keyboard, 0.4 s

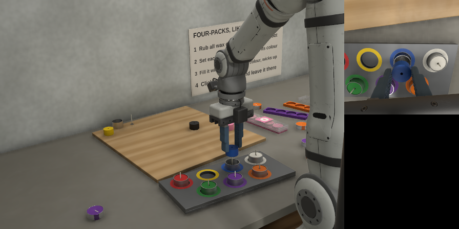R 133 444 947, 0 100 0, 85 0 53, 34. Base. Camera 529, -2 35 94, 100 6 0

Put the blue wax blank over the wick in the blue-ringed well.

> d1 f6 w1 x3
